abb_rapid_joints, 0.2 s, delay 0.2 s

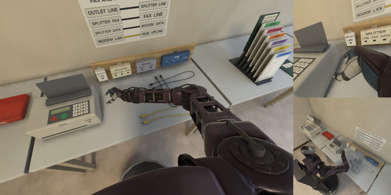R joints 53 27 -88 80 6 -12 126, 553 66 97, 1 83 -55, 100 -2 0, 33, tips 13 9 105, 12 72 106, 5 36 63, -8 33 55, -18 33 50. Torso joints 686. Base. Head -19 55. Camera 120 -24 656, 54 -18 -82, -32 -95 0
MoveAbsJ [53.4,26.9,-87.8,79.7,6.0,-11.9,125.7], vmax, fine, tool0;
g_MoveTo 32.9;
Set_thumb [12.6,8.8,104.6];
Set_index [12.4,72.2,105.6];
Set_middle [5.5,36.4,62.6];
Set_ring [-8.4,33.4,55.5];
Set_little [-17.8,32.6,50.4];
Set_torso [686.3];
Set_base [0.0,0.0,0.0];
Set_head [-18.7,55.2];

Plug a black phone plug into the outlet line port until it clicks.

MoveAbsJ [47.2,41.4,-85.1,97.7,1.7,-19.4,125.0], vmax, fine, tool0;
g_MoveTo 18.4;
Set_thumb [12.6,17.8,104.5];
Set_index [12.6,59.1,105.4];
Set_middle [4.7,37.0,63.0];
Set_ring [-8.5,33.5,55.3];
Set_little [-17.0,32.4,50.8];
